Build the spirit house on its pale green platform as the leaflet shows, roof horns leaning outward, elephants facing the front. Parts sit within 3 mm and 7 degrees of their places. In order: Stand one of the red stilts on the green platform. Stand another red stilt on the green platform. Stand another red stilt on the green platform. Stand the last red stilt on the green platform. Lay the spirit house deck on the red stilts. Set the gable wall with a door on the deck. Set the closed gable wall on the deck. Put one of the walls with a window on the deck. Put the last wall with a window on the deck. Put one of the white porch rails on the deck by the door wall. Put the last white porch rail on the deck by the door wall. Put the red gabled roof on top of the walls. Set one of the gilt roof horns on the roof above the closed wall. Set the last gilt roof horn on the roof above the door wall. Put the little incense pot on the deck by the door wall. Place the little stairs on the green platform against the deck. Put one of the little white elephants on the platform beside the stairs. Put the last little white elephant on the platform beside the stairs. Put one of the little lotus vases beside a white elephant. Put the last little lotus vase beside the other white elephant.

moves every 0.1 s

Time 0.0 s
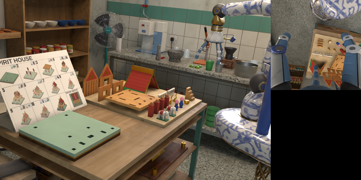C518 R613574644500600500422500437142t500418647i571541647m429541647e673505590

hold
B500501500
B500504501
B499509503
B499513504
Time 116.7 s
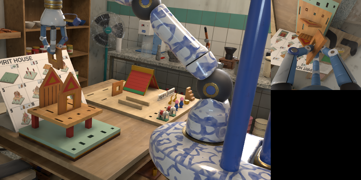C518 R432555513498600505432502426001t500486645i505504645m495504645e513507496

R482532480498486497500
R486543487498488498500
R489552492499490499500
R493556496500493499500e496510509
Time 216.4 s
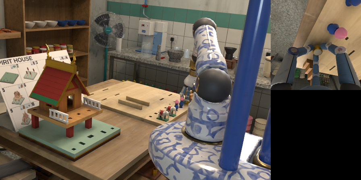C518 R584630623492599506417489554024t500485646i520511646m480511646e574528550

Ri491496497
Ri491497497m508496497
hold
hold
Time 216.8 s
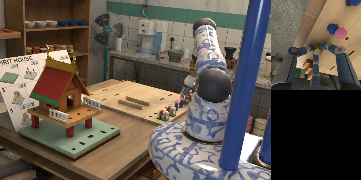C518 R584630623492599506417489554024t500485646i520511646m480511646e574528550

R500493500
R499486500
R498483500
R495483500
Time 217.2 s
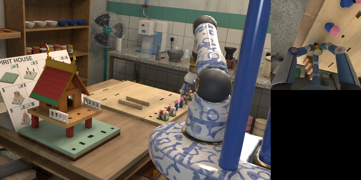C518 R584625623492599507417489554024t500485646i520511646m479511646e574525549

R486482499501500501500
R474481497
R461478491
R452475485500499501500
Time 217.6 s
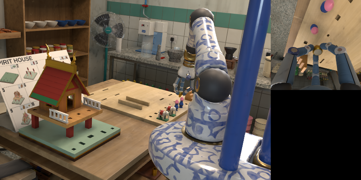C518 R571616621491599508417488554024t500485646i520511646m479511646e569519545

R449473477
R451473472500500501500
R453474468500500501500
R454475464500500502500
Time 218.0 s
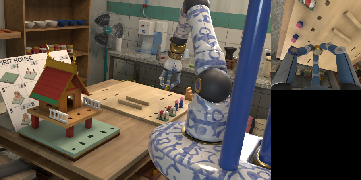C518 R551605609489599509417486553024t500485646i520511646m479511646e560505534

R456477461
R458479459500500502500
R459481457
R460482456500499501500
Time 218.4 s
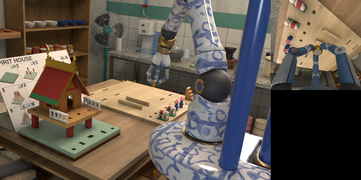C518 R534597591487599510417484553024t500485646i520511646m479511646e555494519

R460484454500499501500
R460486453
R461488452500500502500i491498497
R461490452
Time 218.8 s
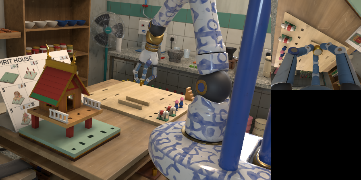C518 R520592574485598511417482553024t500485646i520511646m479511646e554486503

R462492452
R461494451500500501500
R460496451
R460498452500499502500
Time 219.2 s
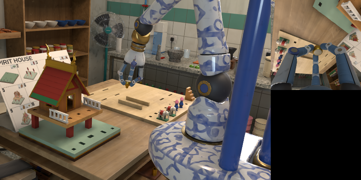C518 R501589551484598512417480553024t500485646i519512647m479511646e554483492

R459501452
R460503454
R459506455500500501500
R458508455
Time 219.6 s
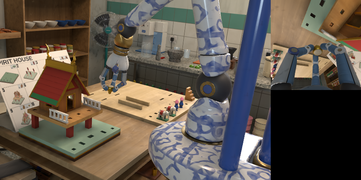C518 R484591531482598512417478552024t500485646i519512647m479511646e551482487

R457511456
R457513459500500502500
R459516463
R464517469
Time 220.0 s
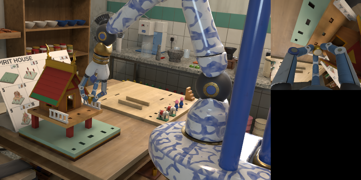C518 R467597515481597513418477552024t500485646i519512647m479511646e541485485

R474518480
R485517490
R494512496t499504498i492496497
R499506498
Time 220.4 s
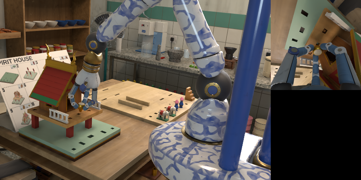C518 R461603510481597513418477552024t500485646i519512647m479511646e533489484

R501502500
Rm510496496
hold
hold
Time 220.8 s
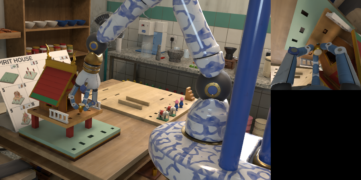C518 R462603510481597513418477552024t500485646i520511647m479511646e533489485

hold
hold
R500500500
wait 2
R499500500
R498502501
R497503501
R497504501
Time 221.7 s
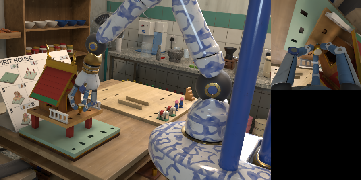C518 R461604511481597513418477552024t500485646i520511647m479511646e532489485

R497504501500500499500
R497503501
R498503502500500499500
R499504501499500498500
